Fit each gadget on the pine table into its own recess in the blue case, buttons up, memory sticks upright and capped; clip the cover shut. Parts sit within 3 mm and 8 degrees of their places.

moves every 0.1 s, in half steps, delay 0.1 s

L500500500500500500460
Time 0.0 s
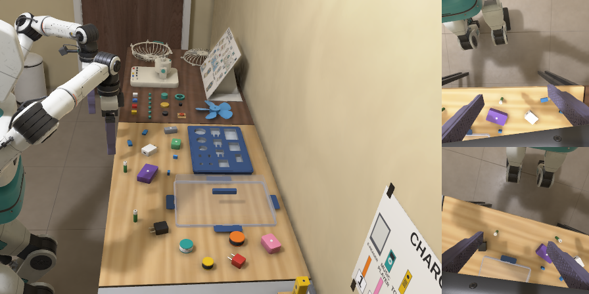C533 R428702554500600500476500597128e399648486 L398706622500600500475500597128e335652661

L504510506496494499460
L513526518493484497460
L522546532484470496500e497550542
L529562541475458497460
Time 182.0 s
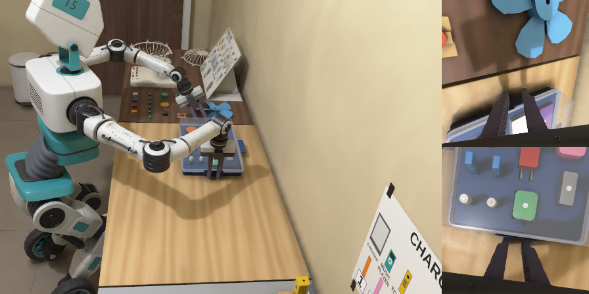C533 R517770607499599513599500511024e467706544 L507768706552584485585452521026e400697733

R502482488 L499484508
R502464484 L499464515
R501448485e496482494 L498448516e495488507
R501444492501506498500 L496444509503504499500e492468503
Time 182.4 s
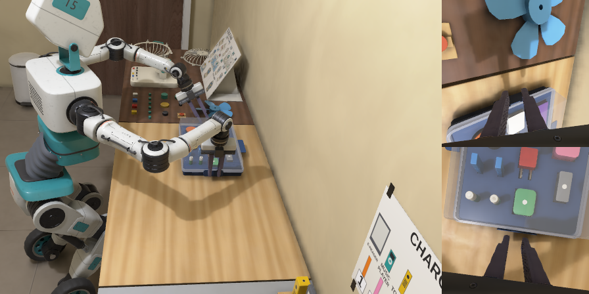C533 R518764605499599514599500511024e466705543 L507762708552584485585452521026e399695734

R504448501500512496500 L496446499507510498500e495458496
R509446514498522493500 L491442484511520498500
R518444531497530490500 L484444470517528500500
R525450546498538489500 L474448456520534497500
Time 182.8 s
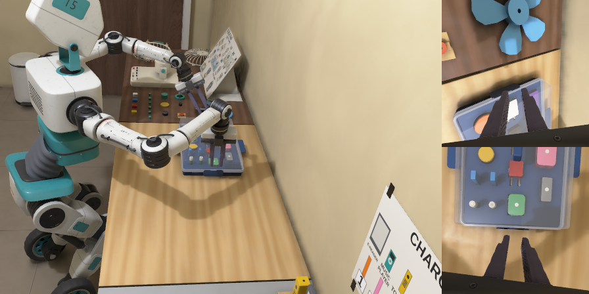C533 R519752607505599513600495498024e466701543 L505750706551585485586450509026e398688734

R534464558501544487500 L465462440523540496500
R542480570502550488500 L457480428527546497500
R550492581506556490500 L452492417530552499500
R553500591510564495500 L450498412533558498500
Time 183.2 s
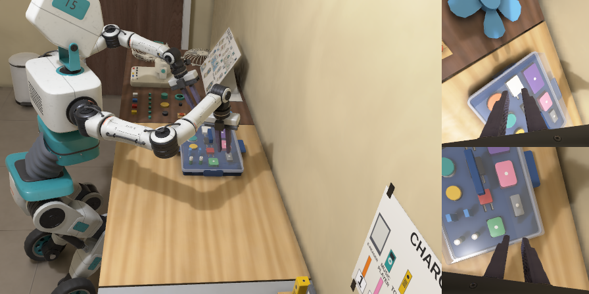C533 R528745620517598510592487464024e472697553 L497743692548586485581450471026e396680733

R556502594511568498500 L449500410533562498500
R557500597513568501500 L447500409531562497500
R556502594512566502500 L449502410531560497500
R551506586511558504500 L451506415527556497500
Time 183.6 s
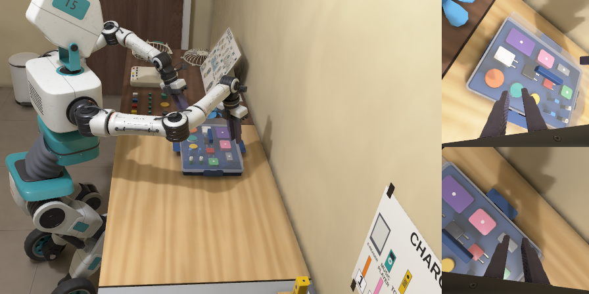C533 R540745641521597508563492422024e480695575 L485743672544589486556461427026e397675729

R546514575507550503500 L455514423524550499500
R538526562506544502500 L462526436520544499500
R532540551504538500500 L471540448517538500500
R525552535503532499500 L481552465513532499500
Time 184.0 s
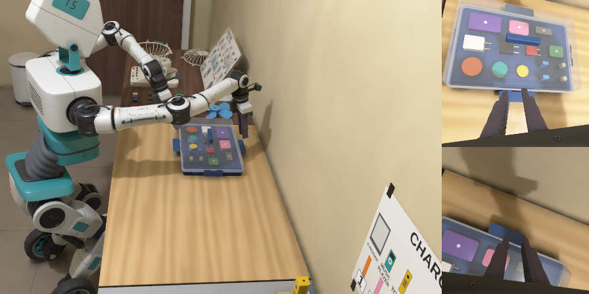C533 R549749656520598505530499405024e480695602 L476747657541590487524476406026e400673722

R516556521503528499500 L487558478511528498500
R509548510501520498500 L493550491509520499500
R505540504501512498500 L498542495504512500500
R502534501 L500546500502506501500
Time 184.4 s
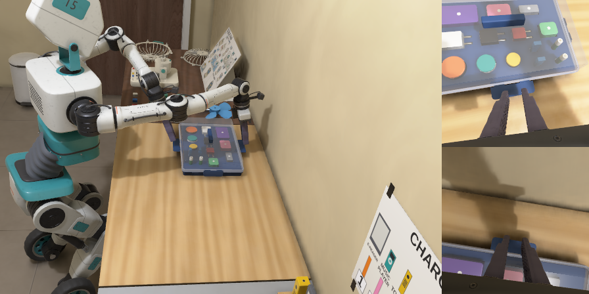C533 R551760661521598502512500401024e477699615 L474758652539591487506484402026e403677719

R500534500 L502552501e511520494
R494530498499500502500 L506542500
R490524498500500506500 L511526500
R490516498 L512514502
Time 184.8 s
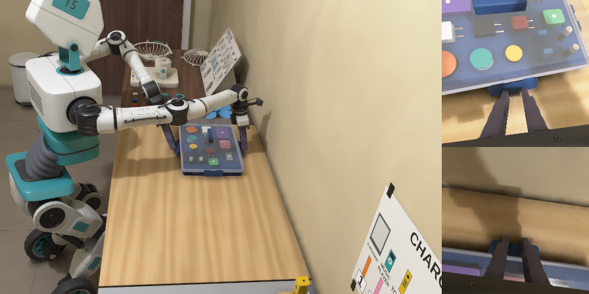C533 R551767661520598502511500401024e478703613 L474768652538591487504484401026e405681718

R489508500500500504500 L510506502
R490506498499500504500 L508504501
R489504500499500504500 L510502502
hold
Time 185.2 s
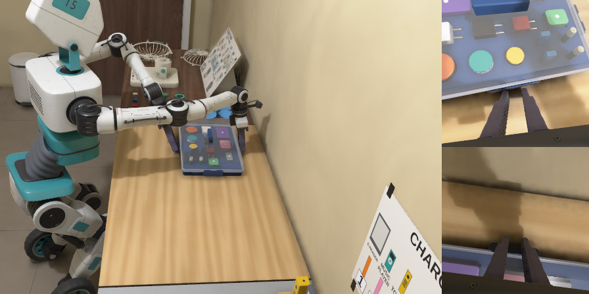C533 R548768661517599502511500401024e478704614 L477769653538591487504484401026e406683717

hold
hold
R506494500499500502540 L496492500501500498540
R513486501499500502540 L490484498501500498540
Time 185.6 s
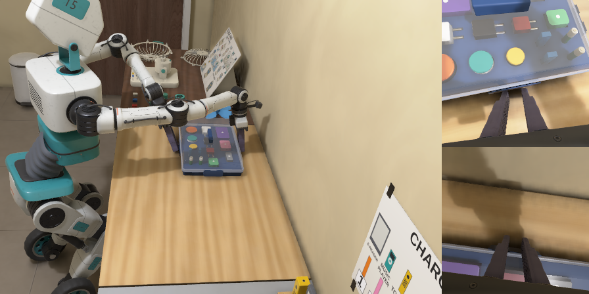C533 R548768660516599501511500401024e478704614 L477769653538592487504484401026e406684717

R510476502500500500540e466484573 L487476499500500500540
R504480500501500498540e473486554 L492470499500500500540
R500492500500500500522e486494527 L492468499500500500540
L492472499500500500527
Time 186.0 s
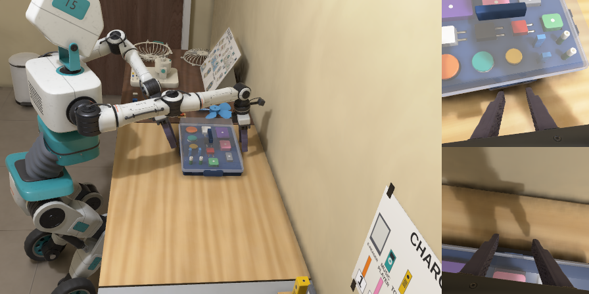C533 R550765660515599502511500401070e472701627 L475764652539591487504484401054e405680718

R501500498
R501500498 L498496499
Re495500509
hold
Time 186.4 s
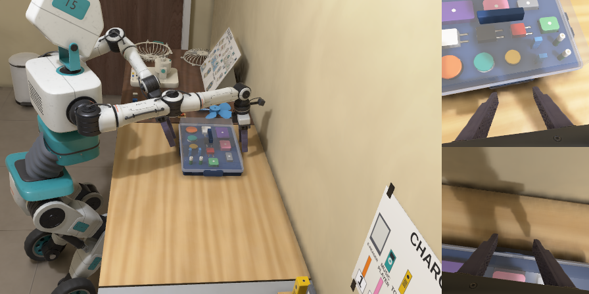C533 R550765660515599502511500401070e472701627 L474761652539591487504484401070e404678718

hold
hold
R506488502499500497500e519498460 L499490502
R502476501500500496500e535496419 L499480504
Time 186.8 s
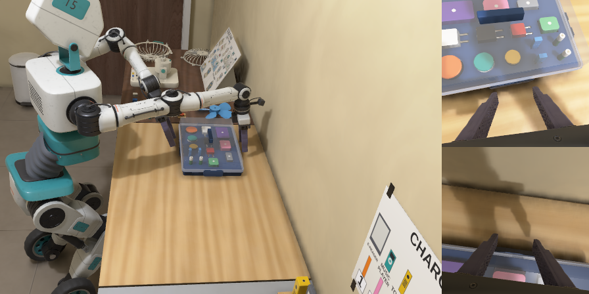C533 R550764661516599502511500401070e472701627 L474761652539591487504484401070e404678718

R497472497502500494500 L497476503
R498470499502500494500 L495476502
R498448499502500490500 L489456511
R497422501501500485500 L481434521
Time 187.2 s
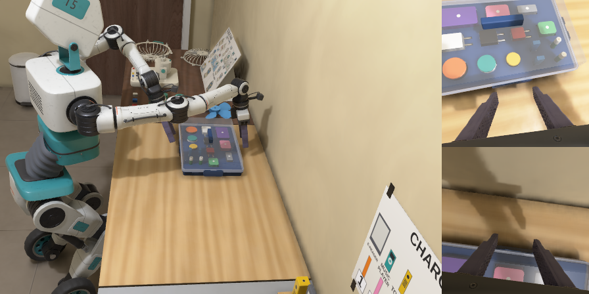C533 R550758660521598502510500401070e478700613 L473755653539591487504484401070e402676719

R493416495502500488500 L471430530
R486424492 L463440540
R471440480 L459452546
R454454469 L454462547
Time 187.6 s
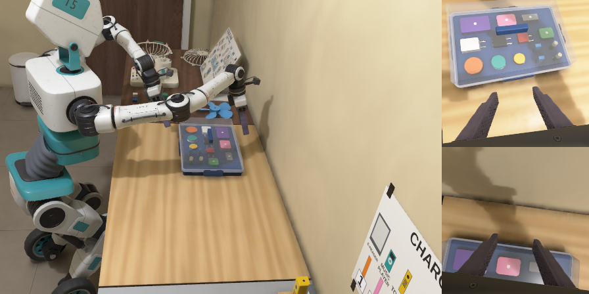C533 R548740659528596503511500401070e479693604 L466741661539591487504484401070e395669727

R439472457 L458472544
R431486452 L463482540
R434496453 L471486532
R442500461 L478490524
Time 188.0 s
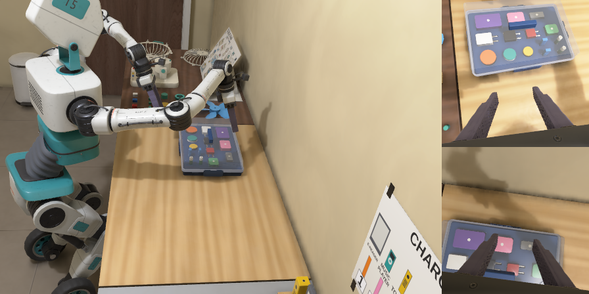C533 R534735650528596503511500401070e480691587 L457735670539591487504484401070e385666737

R454502469e494498455 L487496512
R466502476 Le494494498
R482502487
hold
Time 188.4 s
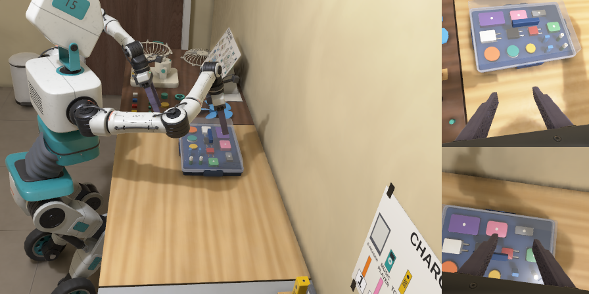C533 R525735644528596503511500401070e479691575 L455734672539591487504484401070e381665739

hold
hold
hold
hold
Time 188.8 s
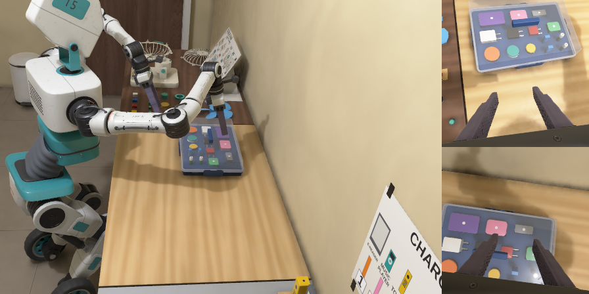C533 R525735643527596503511500401070e479691575 L455734672539591487504484401070e381665739

hold
hold
hold
hold
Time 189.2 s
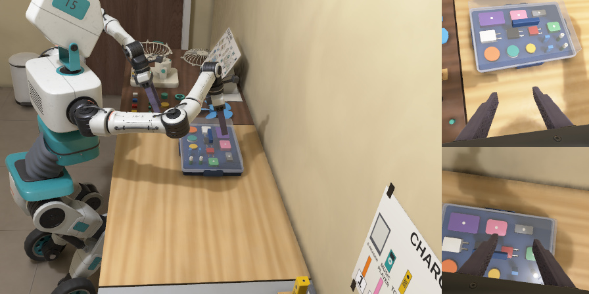C533 R525735643527596503511500401070e479691575 L455734672539591487504484401070e381665739

hold
hold
hold
hold
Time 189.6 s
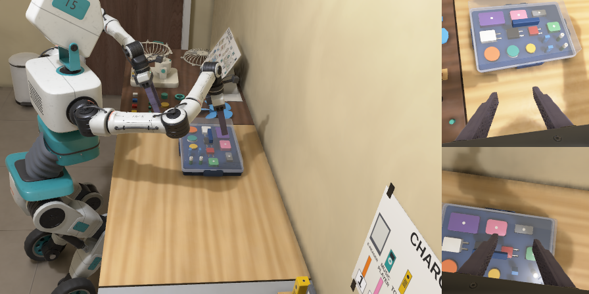C533 R525735643527596503511500401070e479691575 L455734672539591487504484401070e381665739

done
